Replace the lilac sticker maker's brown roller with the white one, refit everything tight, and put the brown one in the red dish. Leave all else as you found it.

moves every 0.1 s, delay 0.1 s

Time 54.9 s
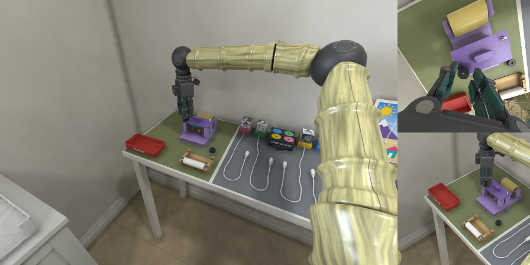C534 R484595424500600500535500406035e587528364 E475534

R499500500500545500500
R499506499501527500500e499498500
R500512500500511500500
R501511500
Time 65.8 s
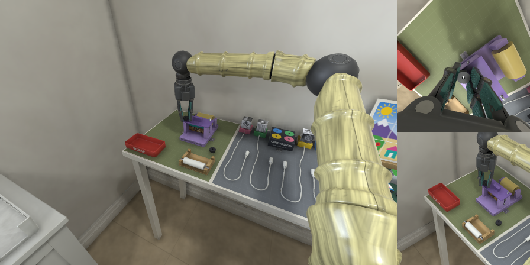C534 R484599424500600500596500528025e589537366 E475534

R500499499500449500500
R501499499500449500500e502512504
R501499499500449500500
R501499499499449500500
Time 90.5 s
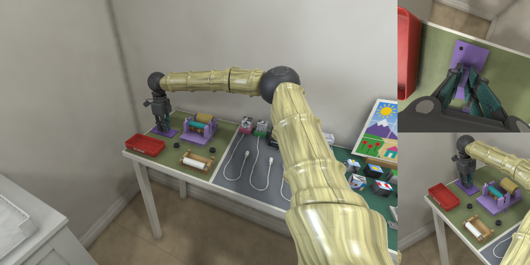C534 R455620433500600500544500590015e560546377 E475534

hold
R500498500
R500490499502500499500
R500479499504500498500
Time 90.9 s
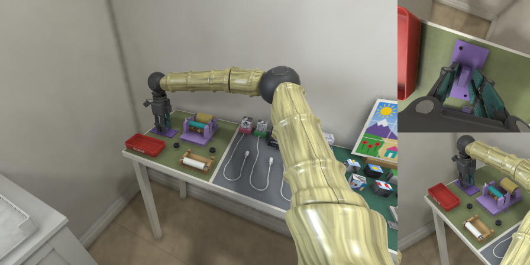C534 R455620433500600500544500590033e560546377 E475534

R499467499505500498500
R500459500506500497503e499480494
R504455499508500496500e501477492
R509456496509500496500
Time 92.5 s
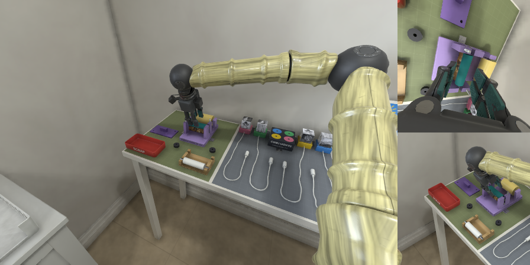C534 R496599418518591538540458582041e598531360 E475534

hold
hold
hold
R501509503500500500496
R503517506500500500493
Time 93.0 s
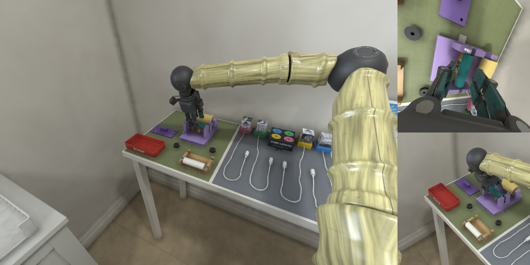C534 R496600419518591538540458582041e598531360 E475534

R503519508
R502516507
R501508503
R501502500
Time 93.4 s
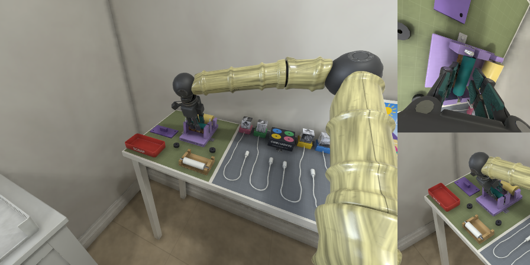C534 R497608422518591538540458582034e598534361 E475534

hold
hold
R499500499500500500466
hold
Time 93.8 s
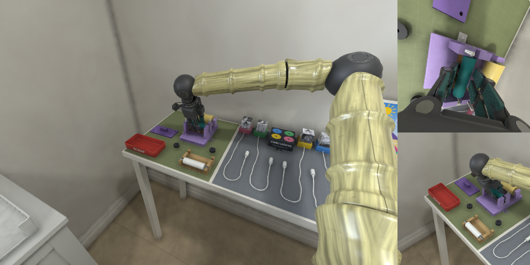C534 R498608422518591538540458582034e598534361 E475534

hold
R500500500
hold
hold
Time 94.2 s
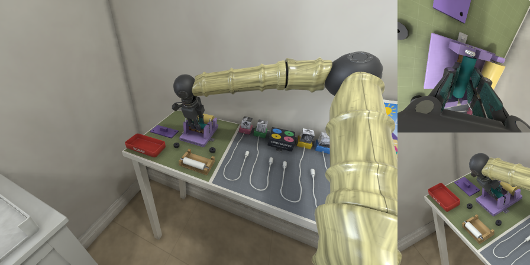C534 R498608422518591538540458582025e598534361 E475534

hold
R500488499
R500476498
R500467491
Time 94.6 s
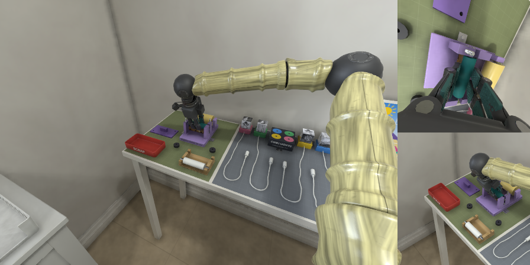C534 R498607422518591538540458582025e599534361 E475534

R500468482e506489492
R501481466e510494492
R502496453e512497492
R502503446e512497492
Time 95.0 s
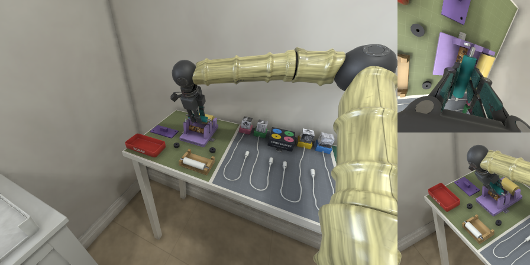C534 R498595414518591538540458582025e602530358 E475534

R502504445e510497493
R502509448e508499495
R502515454498500500500
R502525466496501501500
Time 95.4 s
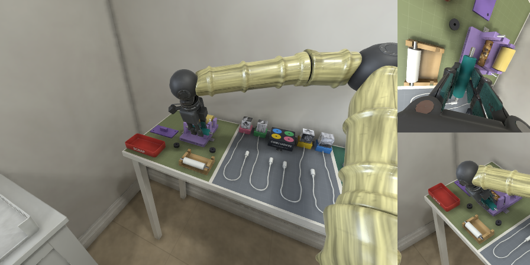C534 R499597390518591539539457581025e606529354 E475534

R501531479494501502500
R500531490494500502500
R499525496496500502500
R499514499
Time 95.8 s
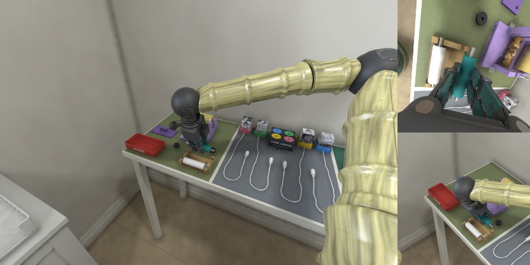C534 R499609380516593532541464584025e607532355 E475534

hold
hold
hold
hold
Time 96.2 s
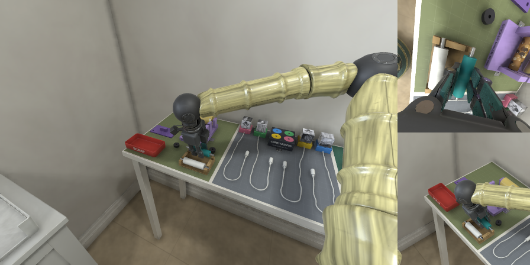C534 R499613380515594531541466584025e608534356 E475534

R499505499
R499510499500499500500
R500511500
R500509500
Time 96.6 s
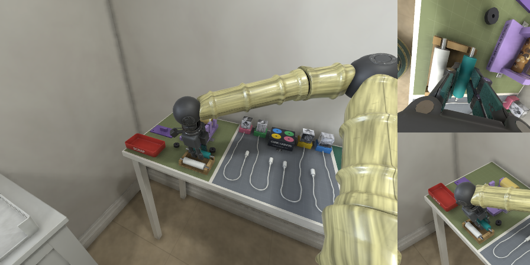C534 R499616379515594531541466585025e607535357 E475534

R500507500
R500506500
R500504500
hold
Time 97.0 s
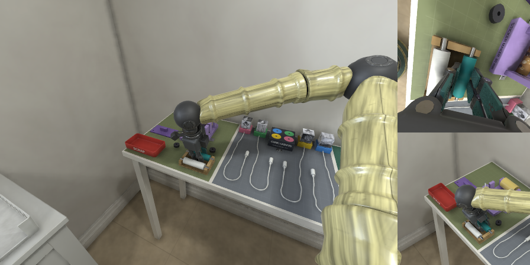C534 R499619380515594531541466585025e607536357 E475534

hold
R500501500500500500510
R500501500500500500508
hold
hold
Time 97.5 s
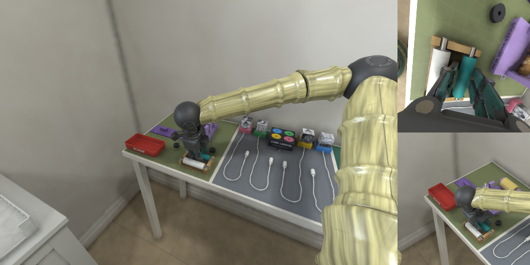C534 R499619380515594531541466585034e607536358 E475534

R498494497e500501501
R497483494
R495471493
R493461493500500500503
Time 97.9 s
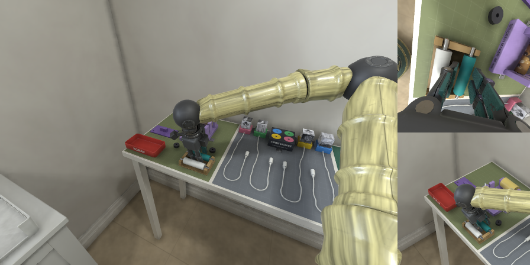C534 R499616378515594531541466585033e607536357 E475534

R493463507501500499504
R494473531502500499500
R495482548502500499500e492498503
R496486553503500498500e490500505
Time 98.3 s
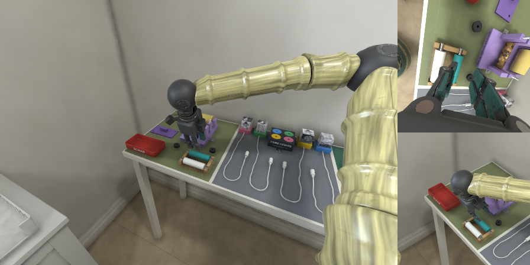C534 R496601384515593532540464584037e605529356 E475534

R497488553504500498503e489500506
R497491553
R499501548
R501515537499500501500
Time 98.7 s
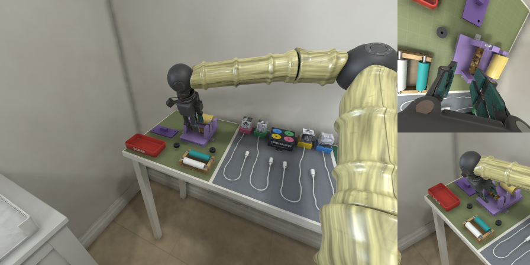C534 R495596407518592535540461583040e600529358 E475534

R502523524497500502500
R503525514497500502500
R503519507498500502503
R502508502499500501503
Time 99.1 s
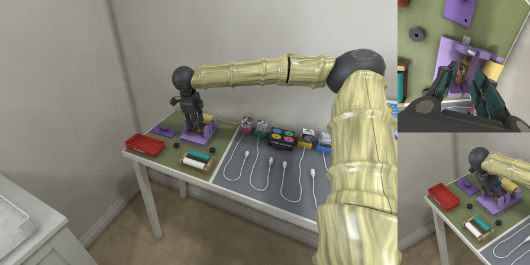C534 R496604419516594531541465584040e598533361 E475534

hold
hold
hold
hold
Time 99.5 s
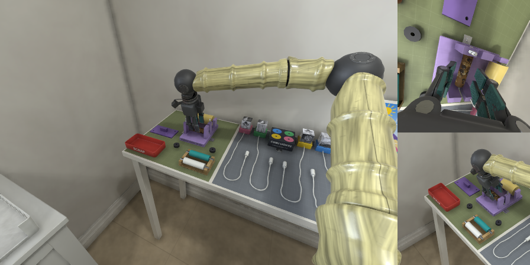C534 R496606419515594530541466585043e599535361 E475534

R501509503500500500494
R501518505500500500492
R502520506
R502515505
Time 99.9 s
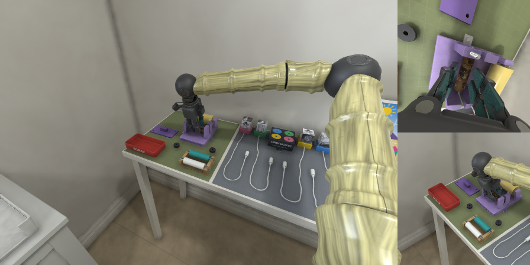C534 R497612421515594530541466585035e599536362 E475534

R501508502
hold
hold
R500499500500500500465
hold
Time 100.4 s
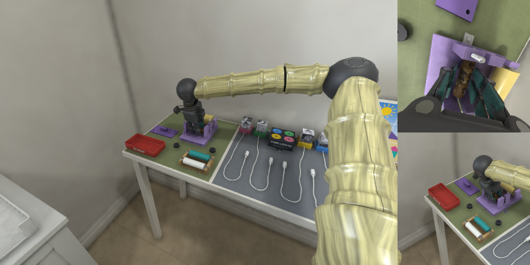C534 R497615422515594530541466585035e599538363 E475534

hold
hold
hold
hold
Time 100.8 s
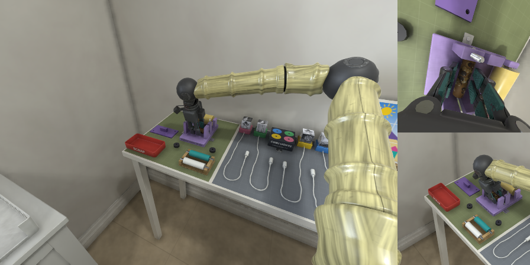C534 R498615422515594530541466585034e599538363 E475534

hold
hold
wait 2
R500488499501500500500
R500476499e502495497
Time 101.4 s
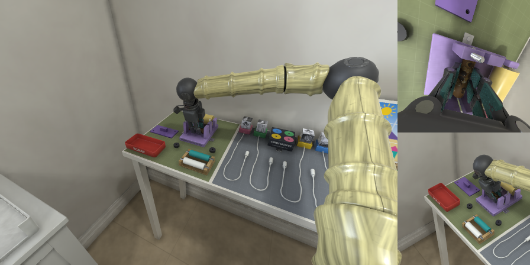C534 R498615422515594530541466585025e599538363 E475534

R499467499501500499500
R497465499
R488467495501500499500
R477471491502500499500
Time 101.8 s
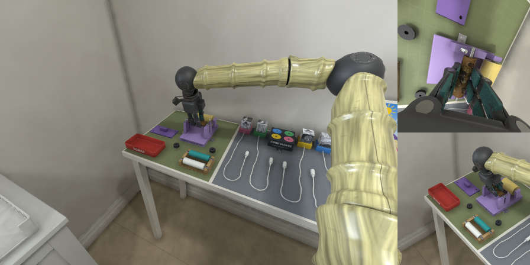C534 R497602422515594532541465584025e599534361 E475534

R463483487502500499500
R449496483
R447502481502499499500e455490511
R449503481e455492510
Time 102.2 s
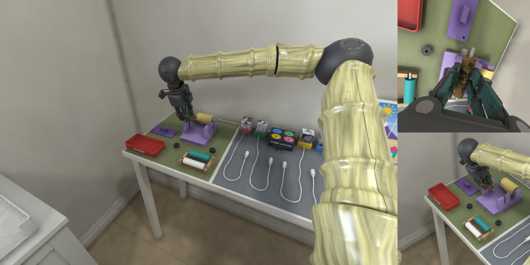C534 R482595417517593533540463584025e587526363 E475534

R449502481502500500500e454492508
R449501481502500500500e453492506
R449503481e452494505
R451506482e453497504
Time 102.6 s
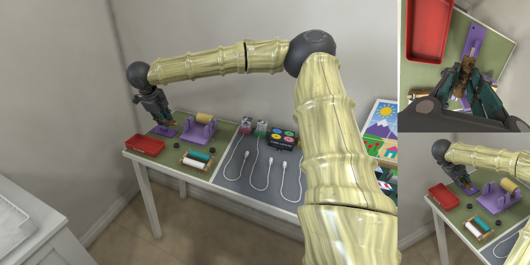C534 R460596409518591536540460582025e565522367 E475534

R457515485498500501500e460504505
R467526488496500502500e471513508
R480529493495499503500
R492525497495499503500
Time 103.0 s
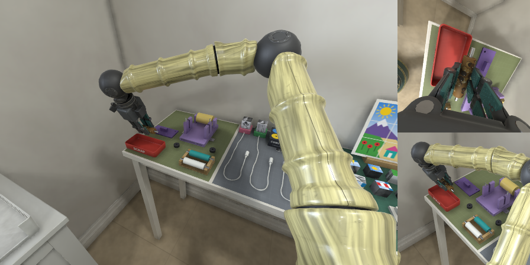C534 R441602403517593534540462583025e548524370 E475534

R499513499497500502500
hold
hold
hold
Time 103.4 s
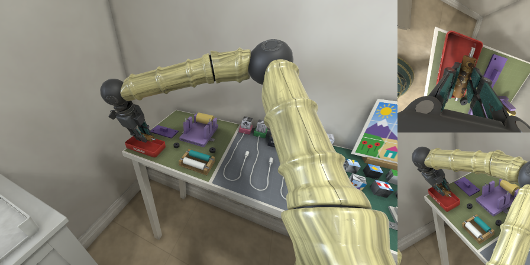C534 R439609402514595529541467585025e546528371 E475534

R501500500
hold
hold
hold
R500507499495500503500
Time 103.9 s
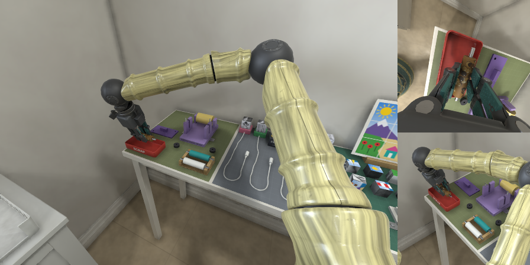C534 R439609402514594530541467585025e547528371 E475534

R500516499490500505500
R500520500488500505500
R500519500490500505500
R500515499494500503500
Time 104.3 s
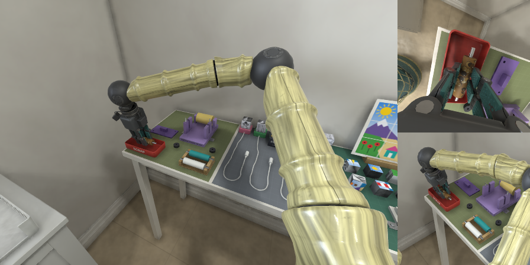C534 R439615401509598518542480588025e550534374 E475534

R500510499
R499505499
hold
R500500500
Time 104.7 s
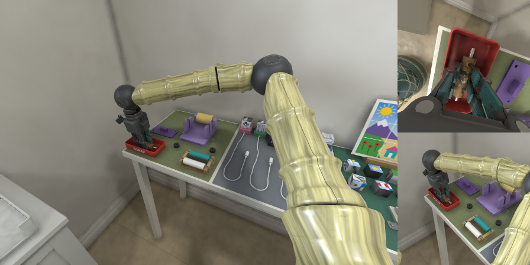C534 R439620401506599513543486589025e551538375 E475534

hold
hold
hold
R500500500500500500510
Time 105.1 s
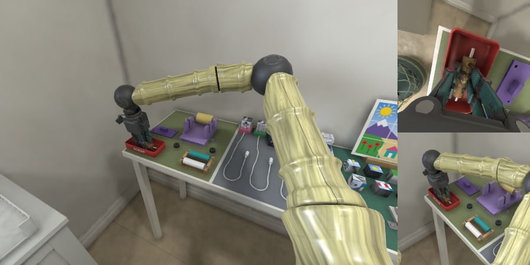C534 R439620401506599513543486589025e551538375 E475534

R500500500500500500508
hold
hold
R500493498
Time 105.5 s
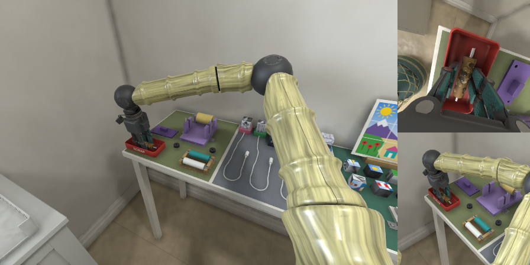C534 R439620401506599513543486589033e551538375 E475534

R499482497
R499471495
R500462493
R509464487501500499503
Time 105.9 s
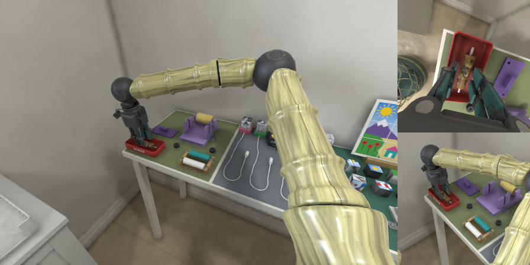C534 R439611400506599513543486589033e552535374 E475534

R524474479504500498500e524484491
R537486473505500497503e534488491
R543493471506500497500
R543497469506500497500
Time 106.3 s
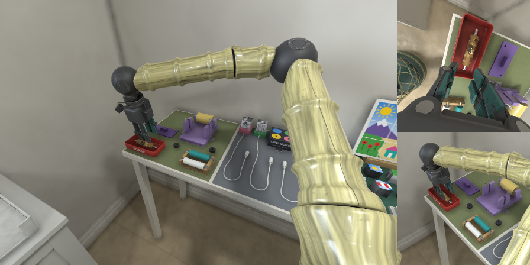C534 R450601390509598519542479588036e561528370 E475534

R544498469506500496500
R546499469506501496503
R546499470506501496500e536495487
R545498470506500496500e535499488
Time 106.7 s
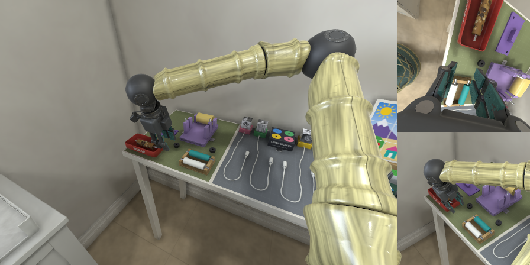C534 R470600376513595529541468585039e578523364 E475534

R544498470506500496500
R540505475
R532517485
R521525496497501500503
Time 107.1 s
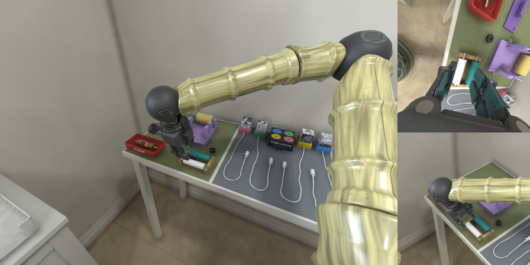C534 R488601365516592536540461583039e593523358 E475534

R511525503495501501500
R504517503496500501500
R501508502
hold
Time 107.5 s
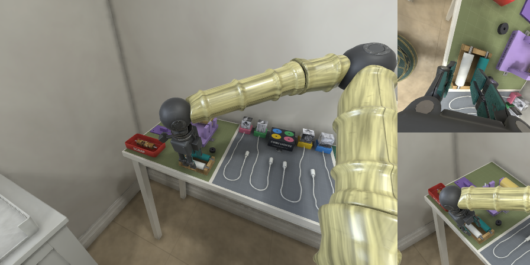C534 R492610365515594531541466585042e600529358 E475534

hold
hold
hold
R501509504500500500495
R502518508500500500492
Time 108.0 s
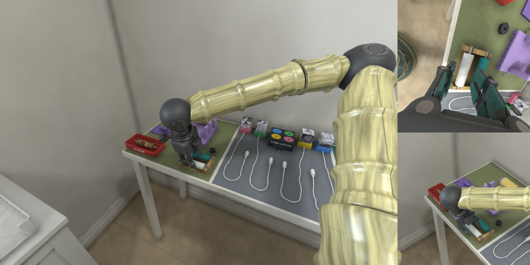C534 R492610366515594531541466585042e600529358 E475534

R502520508e501514506
R502516506e502513505
R501509503e501506502
R500503501
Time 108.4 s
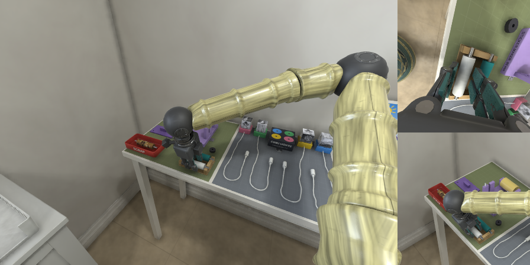C534 R494618369515594531541466585034e600534360 E475534

hold
hold
R500499500500500500465
hold
hold
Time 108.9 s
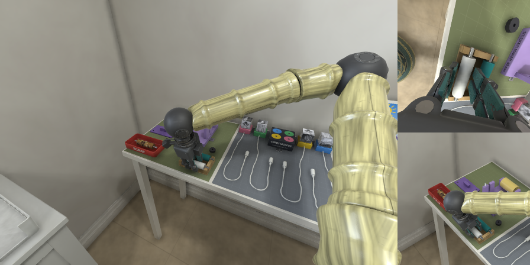C534 R494618369515594531541466585033e601534360 E475534

hold
hold
hold
R500489500
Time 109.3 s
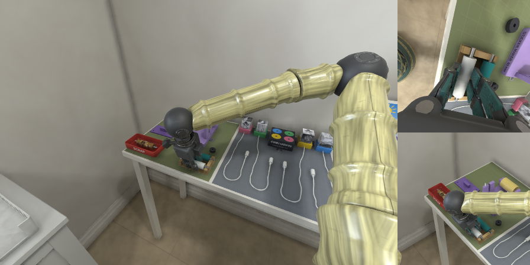C534 R494618369515594531541466585025e601534360 E475534

R500476500
R500463501501500499500
R500455503502500499500
R500455514502500499500
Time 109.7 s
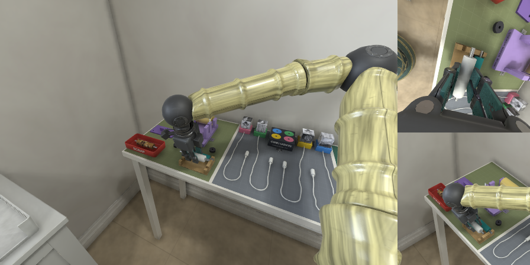C534 R494607369515594532541465584025e602530358 E475534

R502461527502500499500e504492493
R502476540502501499500e503500499
R503490549502500499500e500505502
R503497553502500499500e498506504
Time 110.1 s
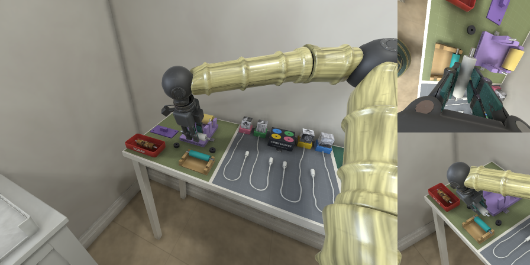C534 R495593383517593534541462583025e604526355 E475534

R503499553503500499500e497506505
R503499552e495506506
R503500552
R503502549502500500500
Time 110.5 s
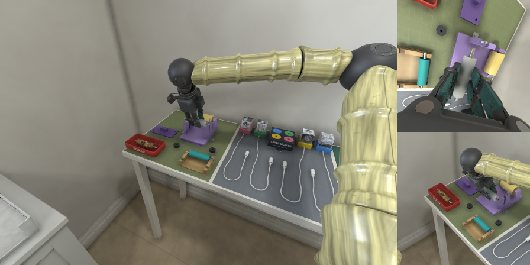C534 R497592406518592535540461583025e602529357 E475534

R502505543501500500500
R500513527498500502500
R499518512495499503500
R500513503496499502500
